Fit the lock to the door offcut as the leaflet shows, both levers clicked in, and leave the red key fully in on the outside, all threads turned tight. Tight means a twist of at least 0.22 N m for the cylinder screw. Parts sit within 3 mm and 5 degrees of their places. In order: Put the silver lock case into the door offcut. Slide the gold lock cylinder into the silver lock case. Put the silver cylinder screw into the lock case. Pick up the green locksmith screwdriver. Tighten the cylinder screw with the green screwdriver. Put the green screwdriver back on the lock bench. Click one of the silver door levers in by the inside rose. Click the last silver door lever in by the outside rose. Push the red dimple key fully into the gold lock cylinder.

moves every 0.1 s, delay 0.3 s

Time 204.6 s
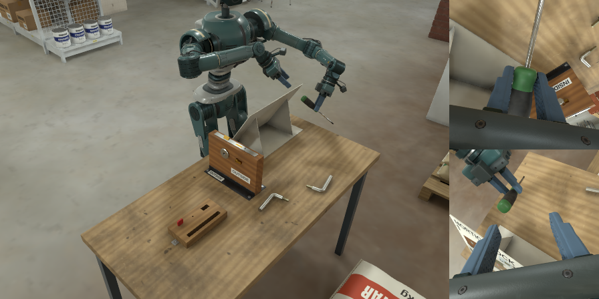C537 R581686629571570505498509400061e479646585 L611722634460584464507463407026e622686728

R515513502e515505503 L496488498503490504500
R507507500e506503501 L498495499501495502500
R502502499
L500500500
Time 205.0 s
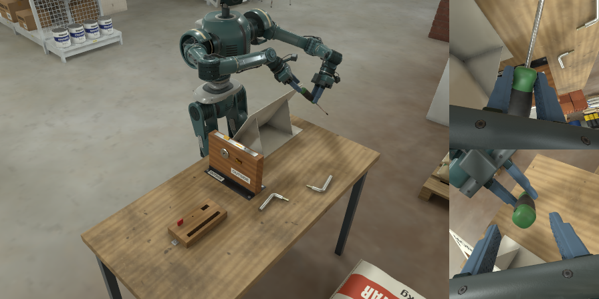C537 R592694634571570505499508400061e492650587 L608712633460582459532471410026e623683729

hold
hold
hold
R507507499
R515514499500500501500
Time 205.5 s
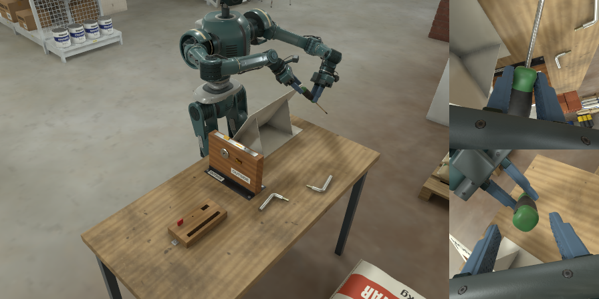C537 R593694633572570505499508400061e493650587 L607712633460582459534471410026e623684730

R519519500
R519518500
R516516500500499500500
R512512501
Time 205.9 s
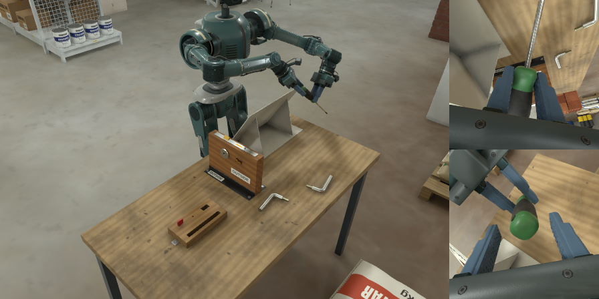C537 R598700633571570505499508400061e497653588 L607712633460582459534471410026e623684730

R507508501
hold
hold
hold
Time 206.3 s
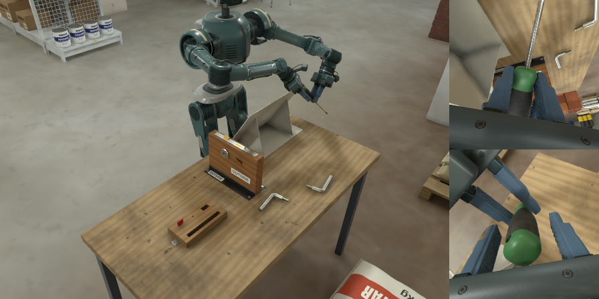C537 R603705634571571505500508400061e502657590 L607712633460582459534471410026e623684730

hold
R500500500500500500460
R500500500500500500460
R500500500500500500460
R500500500500500500460
R500500500500500500460
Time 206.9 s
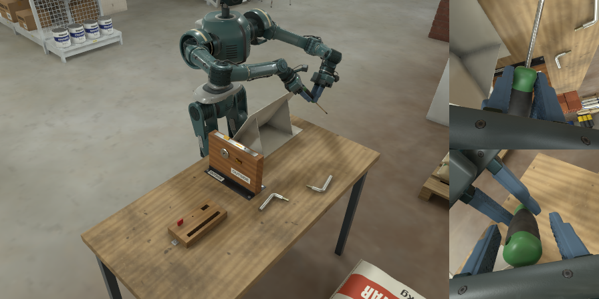C537 R603705634571570505500508400055e502657590 L607712633460582459534471410026e623684730

R500500499500501500467
hold
hold
R500500499500500500500 L500500500500499500517
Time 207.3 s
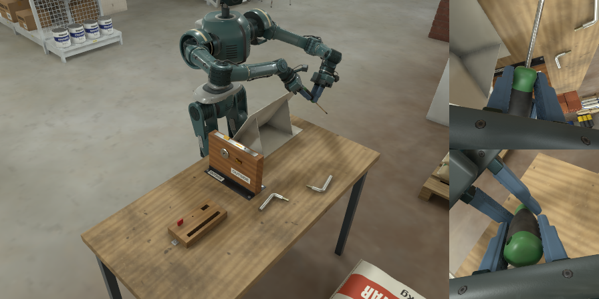C537 R604705634571570505500508400033e502657590 L607712633460582459534471410026e623684729

hold
hold
hold
hold
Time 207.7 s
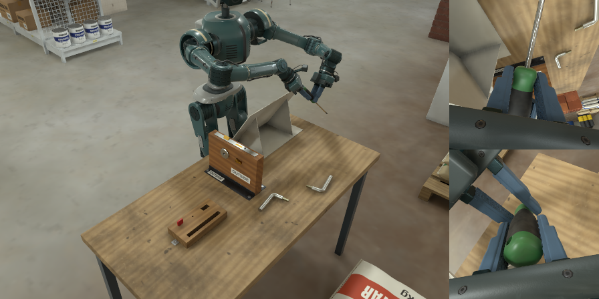C537 R603705633571571505499508400033e502657590 L607712633461582458534471411035e623684730

hold
R490495495502502503500e492492497 L504488505
R479490488505505506500e481487493 L509476511
R468480485509507506500e469486490 L514467516500500499500
R460472484511508506500e459485489 L519464520500501498500
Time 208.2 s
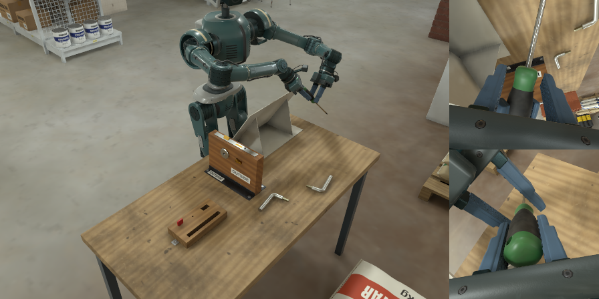C537 R603705633570571505499509400033e501656589 L607712633461582459534471411043e624683730

R458467476509510509500 L528462527500505493500
R459470468506512513500 L535464533500508488500
R460479459502511518500 L538469534501512482500
R459489451499509521500 L538476532501515478500
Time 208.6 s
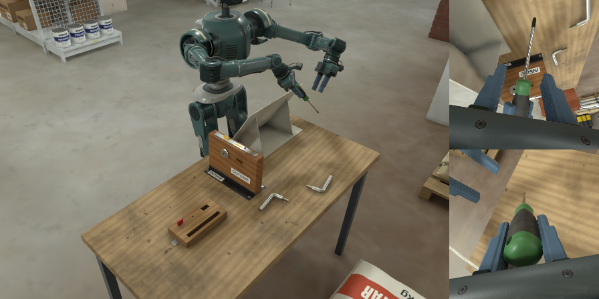C537 R588696626564577508487521403033e485649585 L615697641462583459532470410043e626675735

R458496447497507522500 L535481529501517476500
R457500448497506521500e483492501 L533484527501517476500
R455501450498505519500e481495501 L531485525501516476500
R454501452499505516500e479500500 L530486523501516476500
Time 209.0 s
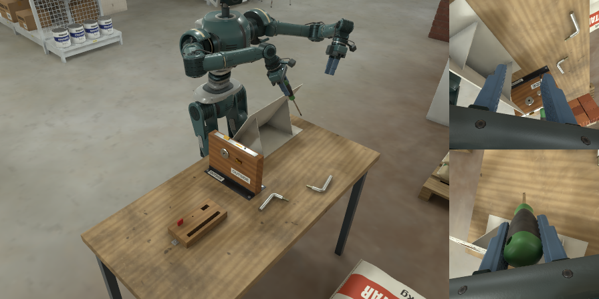C537 R570688608542591502467517407033e475644585 L631685655480591465506465406043e628666742

R453500453500504514500e477500501 L530485522501517476500
R452498454501504513500 L530484523501517476500
R453494457501503511500 L531483524501516476500
R457493461501503508500 L532481525500516476500
